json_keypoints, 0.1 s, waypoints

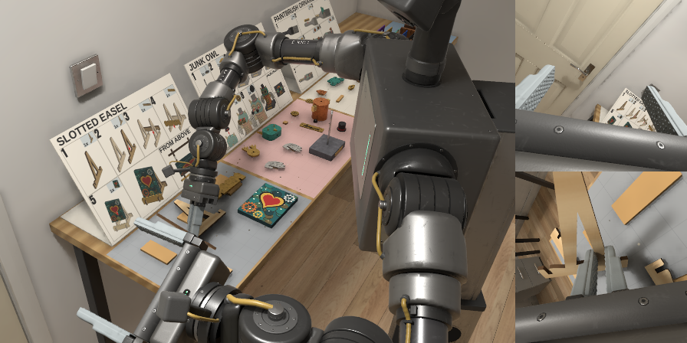R 489 -29 922, 9 62 -78, 55 -69 -48, 11. L 463 457 1326, 90 -42 -7, -35 -83 43, 110. Base. Camera 276 853 1791, 6 -79 -61, -100 -9 3
{"right": {"points": [477.4, -103.2, 1015.4, 479.9, -18.4, 929.2, 497.2, -39.8, 914.3]}, "left": {"points": [354.1, 508.0, 1334.4, 439.6, 403.4, 1353.9, 485.6, 511.4, 1298.2]}, "base": [0.0, 0.0, 0.000]}

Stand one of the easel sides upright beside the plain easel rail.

{"right": {"points": [448.7, -116.3, 1006.6, 464.0, -25.0, 929.6, 479.2, -35.9, 922.2]}, "left": {"points": [353.9, 507.4, 1334.7, 439.4, 402.9, 1354.1, 485.4, 511.0, 1298.5]}, "base": [-0.4, 0.0, 0.001]}
